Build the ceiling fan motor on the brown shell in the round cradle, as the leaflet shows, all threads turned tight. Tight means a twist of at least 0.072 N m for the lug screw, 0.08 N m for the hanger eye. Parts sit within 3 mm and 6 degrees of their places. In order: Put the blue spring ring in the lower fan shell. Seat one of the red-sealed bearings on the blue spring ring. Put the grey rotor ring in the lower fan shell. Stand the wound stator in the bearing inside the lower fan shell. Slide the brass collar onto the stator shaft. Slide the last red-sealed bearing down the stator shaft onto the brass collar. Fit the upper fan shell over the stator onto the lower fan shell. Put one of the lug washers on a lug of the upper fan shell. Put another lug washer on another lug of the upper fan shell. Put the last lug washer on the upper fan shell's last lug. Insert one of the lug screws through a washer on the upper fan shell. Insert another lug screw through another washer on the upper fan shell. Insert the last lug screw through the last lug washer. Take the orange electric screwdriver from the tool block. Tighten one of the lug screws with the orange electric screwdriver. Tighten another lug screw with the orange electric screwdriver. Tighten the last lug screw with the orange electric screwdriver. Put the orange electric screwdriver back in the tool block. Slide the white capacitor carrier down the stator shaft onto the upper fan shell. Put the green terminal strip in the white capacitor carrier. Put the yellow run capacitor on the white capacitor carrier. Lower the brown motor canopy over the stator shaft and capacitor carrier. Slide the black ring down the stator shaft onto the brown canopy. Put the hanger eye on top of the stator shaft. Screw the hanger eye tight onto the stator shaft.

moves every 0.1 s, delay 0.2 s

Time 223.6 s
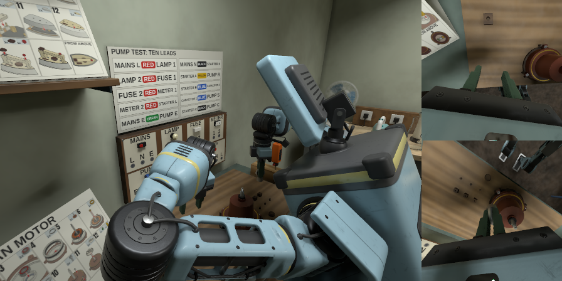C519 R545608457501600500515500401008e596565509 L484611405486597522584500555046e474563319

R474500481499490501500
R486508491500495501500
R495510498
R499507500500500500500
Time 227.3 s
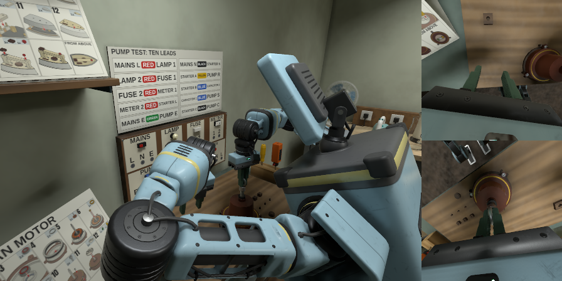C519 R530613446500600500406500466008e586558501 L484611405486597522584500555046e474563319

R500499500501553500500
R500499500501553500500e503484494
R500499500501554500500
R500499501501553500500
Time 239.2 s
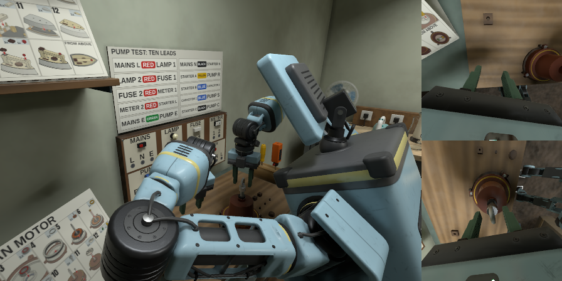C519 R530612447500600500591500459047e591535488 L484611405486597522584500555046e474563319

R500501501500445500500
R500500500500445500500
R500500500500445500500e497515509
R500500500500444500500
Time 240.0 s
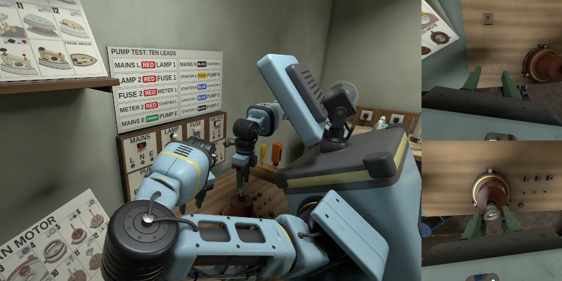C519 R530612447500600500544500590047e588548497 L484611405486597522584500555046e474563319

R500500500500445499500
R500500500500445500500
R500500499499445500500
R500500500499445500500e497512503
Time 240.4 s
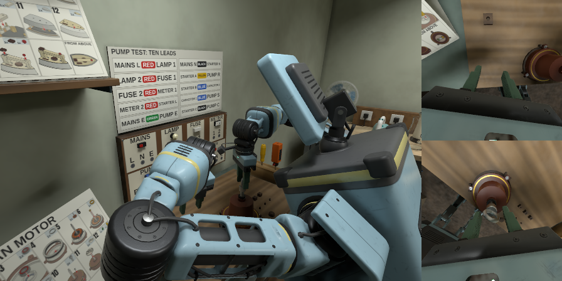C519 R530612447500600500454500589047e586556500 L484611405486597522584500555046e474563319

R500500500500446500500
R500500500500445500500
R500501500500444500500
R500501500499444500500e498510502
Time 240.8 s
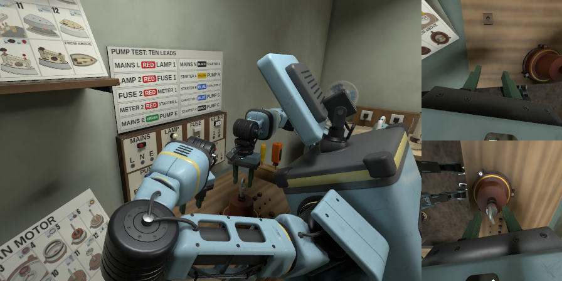C519 R530612447500600500404500527047e585561501 L484611405486597522584500555046e474563319

R500500500500445500500
R500500500500445500500
R500500499500445499500
R500500500500445499500
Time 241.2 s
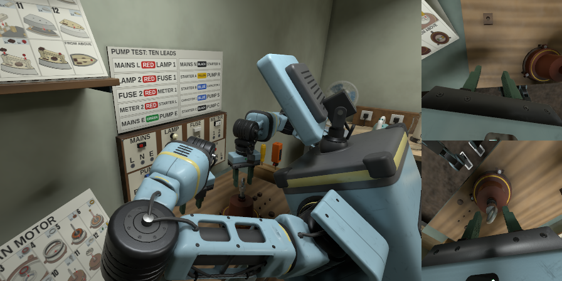C519 R530612447500600500415500448047e584566502 L484611405486597522584500555046e474563319

R500500500499445500500e499507501
R500501500499445500500
R500500500500445500500
R500500500500445500500
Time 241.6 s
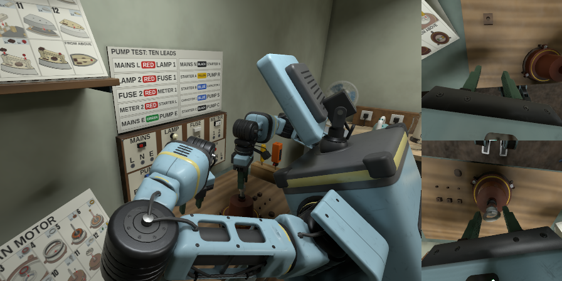C519 R530612447500600499480499402047e583570502 L484611405486597522584500555046e474563319

R500500500500444500500
R500501500500457500500
R500500500500479500500
hold
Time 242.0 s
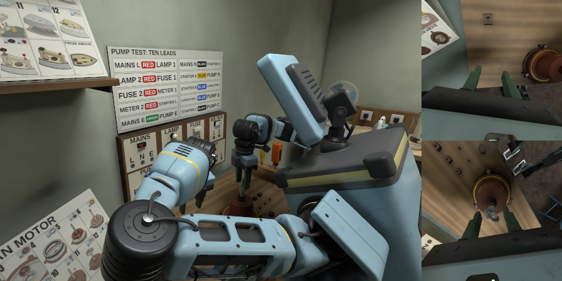C519 R530613447500600500548500413047e582574502 L484611405486597522584500555046e474563319

hold
hold
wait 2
R500502500
hold
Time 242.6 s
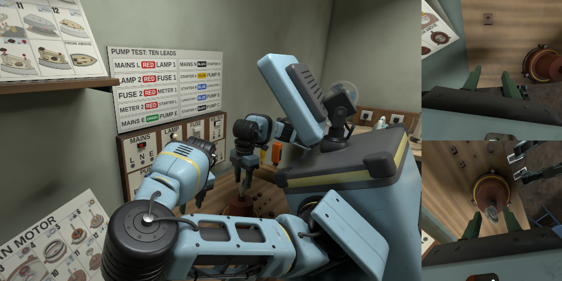C519 R530613447500600500557500418047e582574502 L484611405486597522584500555046e474563319

hold
hold
R500500500500500500460
R500500500500500500460
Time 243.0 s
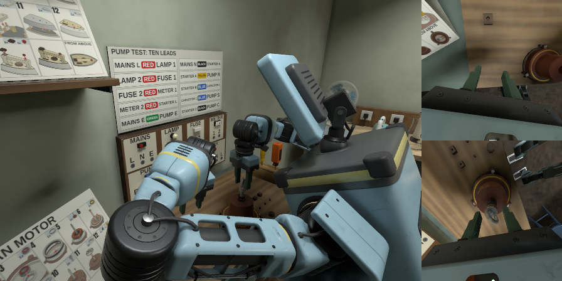C519 R530613447500600500557500418047e582575502 L484611405486597522584500555046e474563319

R500500500500500500460
hold
hold
hold
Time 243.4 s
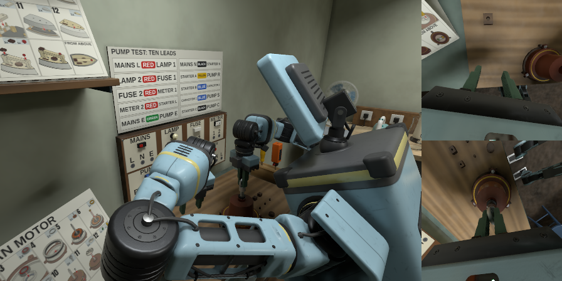C519 R530613447500600500557500418008e582575502 L484611405486597522584500555046e474563319

R500500500500512500500
R500500500500534500500e503492501
R500500500500550500500
R500500500500554500500
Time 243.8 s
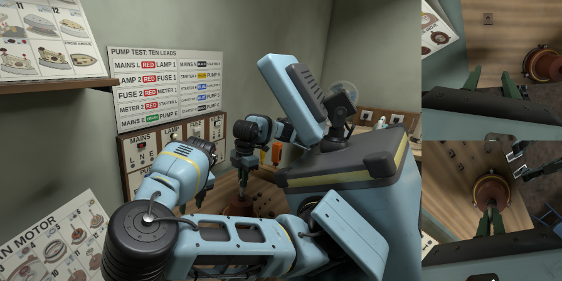C519 R530613447500600500536500407008e582573502 L484611405486597522584500555046e474563319

R500500500500554500500
R500500500500555500500e502489500
R500500500501556500500
R500500500501555500500
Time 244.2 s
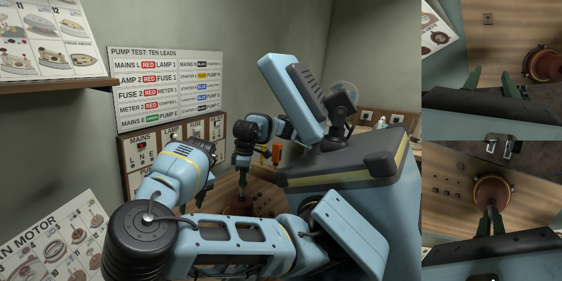C519 R530613447500600499467499406008e583571502 L484611405486597522584500555046e474563319

R500500500501555500500
R500500501500554500500e503489499
R500500501500555500500
R500500500501556500500
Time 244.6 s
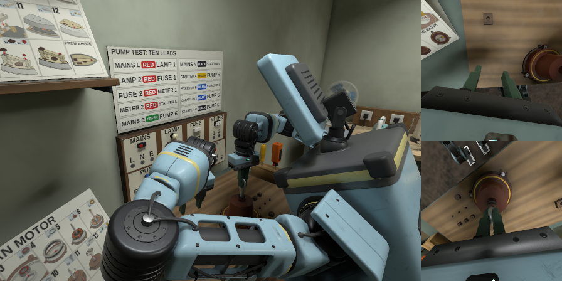C519 R530613447500600499405500469008e584566502 L483611405486597522584500555046e474563319

R500500500501556500500e502488497
R500500500501555500500
R500500500501555500500
R500500500501555500500e503485496
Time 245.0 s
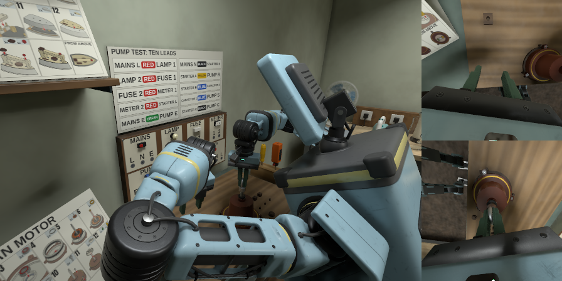C519 R530613446500600499413500549008e585561501 L484611405486597522584500555046e474563319

R500500501500554500500
R500500501500555499500
R500500500501555499500e502485494
R500500500501556499500
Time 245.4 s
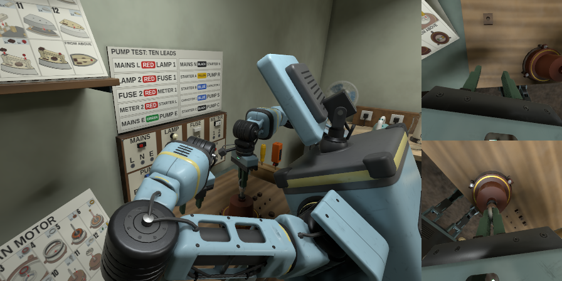C519 R530613447500600499476501597008e587556500 L484611405486597522584500555046e474563319

R501499500501556500500
R501499500500555500500e503484493
R500499500500555500500
R500499500500555499500
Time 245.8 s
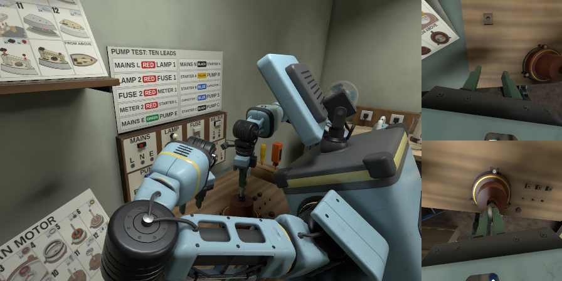C519 R530613447499600500555501584008e588549497 L484611405486597522584500555046e474563319

R500499500500555499500e503483490
R500499500500555500500
R500499500500555500500
R500499500500554500500
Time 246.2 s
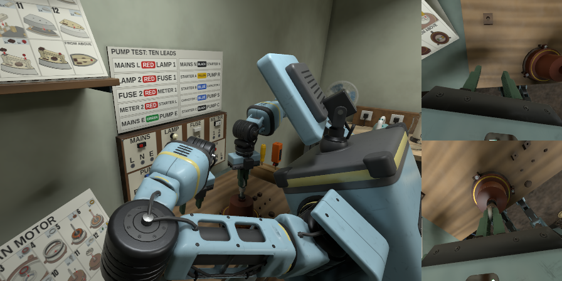C519 R530614447500600500596500526008e589544495 L484611405486597522584500555046e474563319

R500499500500543500500
R500499500500521500500
hold
hold
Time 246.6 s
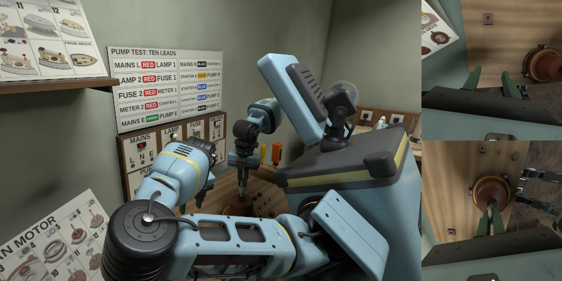C519 R530614447500600500592500460008e590537490 L484611405486597522584500555046e474563319

R500499500500500500500
hold
R500499500500500500539
hold
R500499500
hold
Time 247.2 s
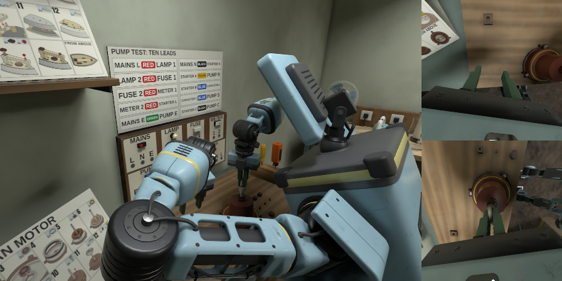C519 R530614447500600500591500458012e590537490 L484611405486597522584500555046e474563319

hold
hold
R500500500500488500500
R500500500500466500500
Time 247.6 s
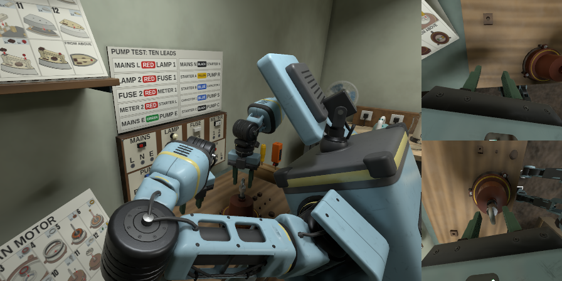C519 R530613447500600500591500458047e590537490 L484611405486597522584500555046e474563319

R500501500500450500500e497514510
R500501500500445500500
R500500500500445500500
R500500500500445500500
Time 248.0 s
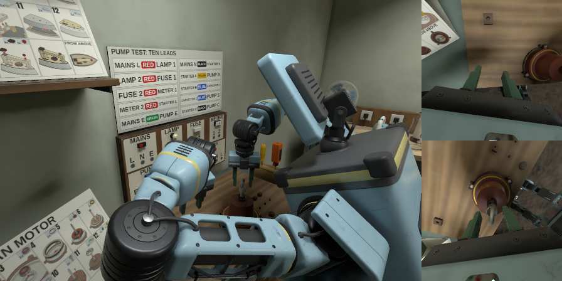C519 R530613447500600500599500511047e589542494 L484611405486597522584500555046e474563319

R500500500500445500500
R500501500500445500500
R500501500500445500500e497514506
R500500500500445500500
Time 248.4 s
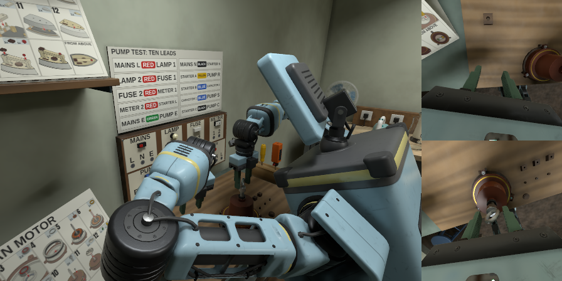C519 R530613447500600500560500580047e588550498 L484611405486597522584500555046e474563319

R500500500499445499500
R500500500500444499500
R500500500500445500500e497511503
R500500500500445500500
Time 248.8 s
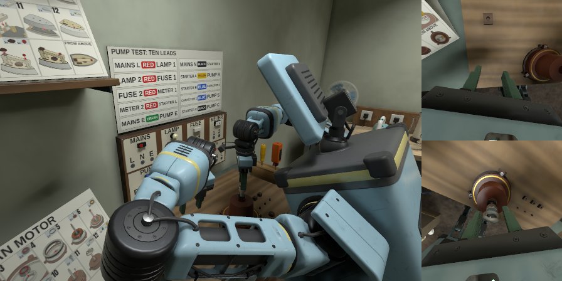C519 R530613447500600500482500598047e586556500 L484611405486597522584500555046e474563319

R500500500499445500500
R500501500499444500500
R500501500500445500500e498509502
R500500500500444500500
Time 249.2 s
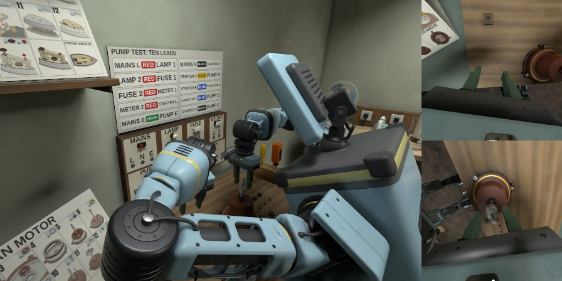C519 R530613447500600499416500554047e585562501 L484611405486597522584500555046e474563319

R500500499500445500500
R500501500500444500500
R500500500500445500500
R500500500500445499500
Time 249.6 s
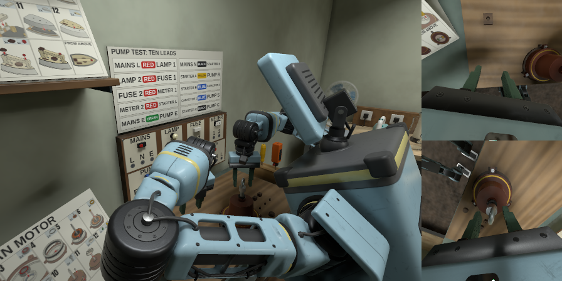C519 R530613446500600500403500475047e584566502 L484611405486597522584500555046e474563319

R500500500500445499500e498506501
R500500500499444500500
R500500500499444500500
R500500500500445500500
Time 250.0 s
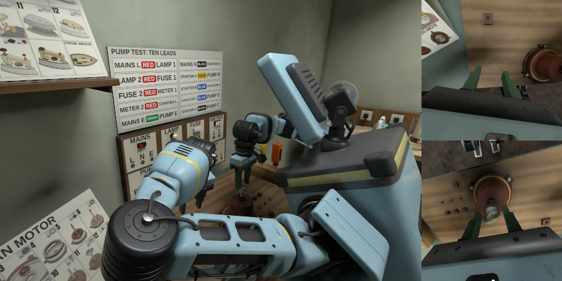C519 R530613447500600500453500412047e583570502 L484611405486597522584500555046e474563319

R500500499500445500500
R500500500500445500500
R500501500500457500500e499504500
R500501500500479500500
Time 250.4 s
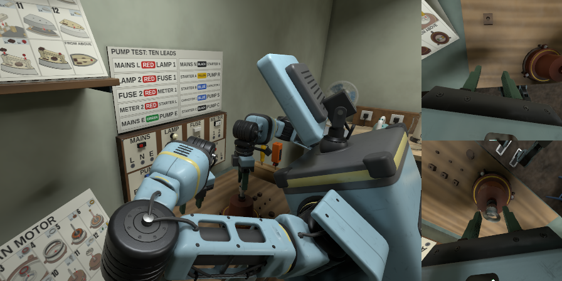C519 R530613447500600499523500403047e582574502 L484611405486597522584500555046e474563319

hold
hold
hold
R500500500500500500460
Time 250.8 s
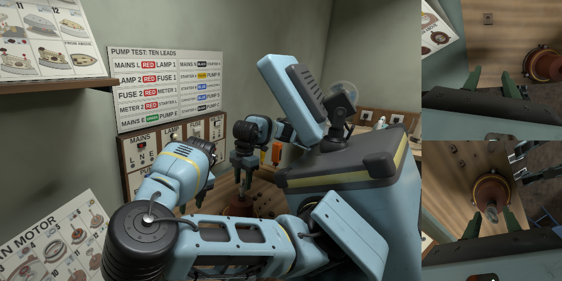C519 R530613446500600500558500419047e582575502 L484611405486597522584500555046e474563319

R500500500500500500460
R500500500500500500462
hold
hold
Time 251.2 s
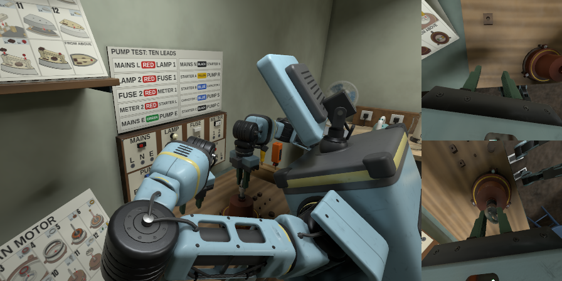C519 R530613446500600500558500419018e582575502 L484611405486597522584500555046e474563319

hold
R500500500500512500500
R500500500500534500500
R500500500500550500500
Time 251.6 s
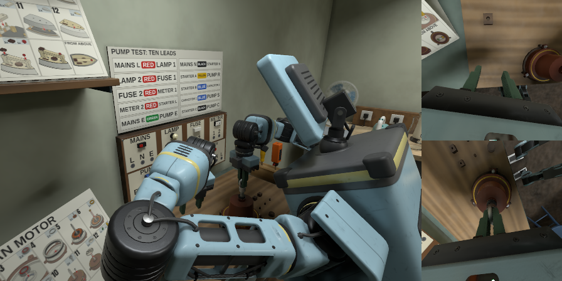C519 R530613447500600500557500418008e582575502 L484611405486597522584500555046e474563319

R500500500500555500500e503489500
R500500500500555500500
R500500500500555500500
R500500500500556500500
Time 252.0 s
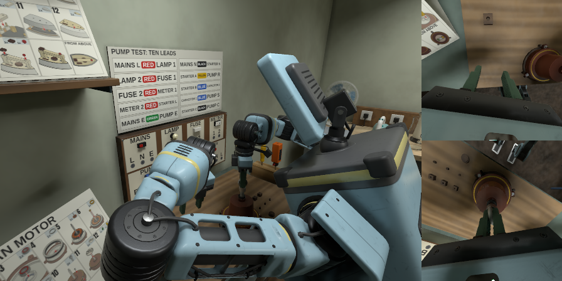C519 R530614447500600500479500402008e583571502 L484611405486596522584500555046e474563319

R500500500501556500500
R500500500501556500500e503488499
R500500500500555500500
R500500500500554500500
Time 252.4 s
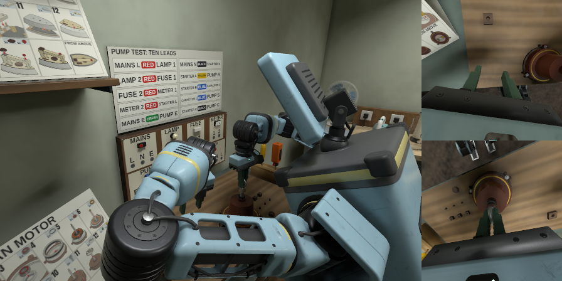C519 R530614446500600500419500442008e583569502 L484611405486597522584500555046e474563319

R500499500501555500500e503487498
R500499500501556500500
R500499500500555500500
R500499500500555500500e504487498
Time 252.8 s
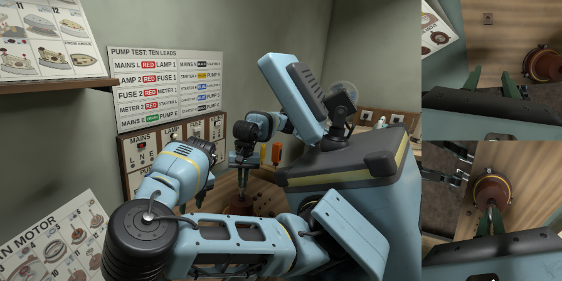C519 R530614446500600500404500529008e585563501 L484611405486597522584500555046e474563319

R500499500500556500500
R500499500501555500500
R500499500501555500500
R500499500500556500500e503485495
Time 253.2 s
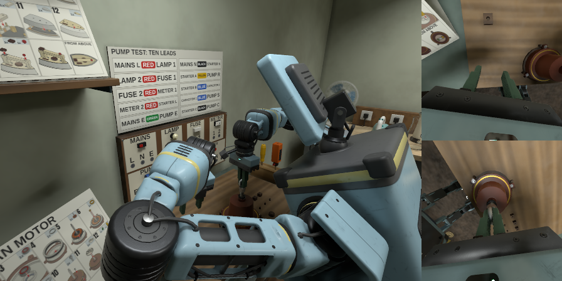C519 R530614447500600500456500590008e586558500 L484611405486597522584500555046e474563319

R500499500500555500500
R500499500501555500500
R500499500501556500500e503484493
R500499500500555500500
